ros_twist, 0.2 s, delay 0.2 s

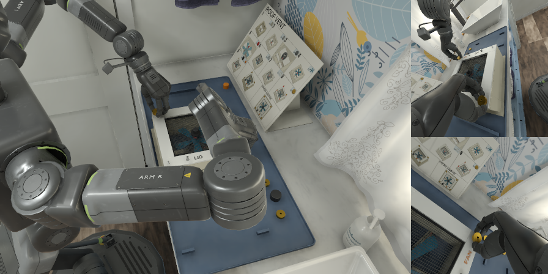R 500 -203 113, 0 0 -100, 94 -34 0, 18, tips 15 31 124, 24 64 125, 6 63 125, -10 43 56, -22 42 51. L 386 72 113, 0 0 -100, -23 97 0, 17, tips 15 -31 124, 24 -64 125, 6 -61 125, -10 -43 56, -22 -42 51. Base. Camera 38 -630 822, 42 53 -74, 80 -61 2

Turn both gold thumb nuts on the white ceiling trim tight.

right_twist: {linear: {x: 0.004, y: 0.000, z: -0.001}, angular: {x: 0.00, y: 0.01, z: -1.80}}
right_gripper: {position: 0.002}
right_thumb: {thumb_x: 0.000, thumb_y: 0.000, thumb_z: 0.000}
right_index: {index_x: 0.000, index_y: 0.000, index_z: 0.000}
right_middle: {middle_x: 0.000, middle_y: -0.007, middle_z: -0.003}
right_ring: {ring_x: 0.000, ring_y: 0.000, ring_z: 0.000}
right_little: {little_x: 0.000, little_y: 0.000, little_z: 0.000}
left_twist: {linear: {x: 0.001, y: 0.001, z: -0.001}, angular: {x: -0.01, y: 0.01, z: -1.82}}
left_gripper: {position: 0.002}
left_thumb: {thumb_x: 0.000, thumb_y: 0.000, thumb_z: 0.000}
left_index: {index_x: 0.000, index_y: 0.000, index_z: 0.000}
left_middle: {middle_x: 0.000, middle_y: 0.000, middle_z: 0.000}
left_ring: {ring_x: 0.000, ring_y: 0.000, ring_z: 0.000}
left_little: {little_x: 0.000, little_y: 0.000, little_z: 0.000}
cmd_vel: {linear: {x: 0.000, y: 0.000}, angular: {z: 0.00}}
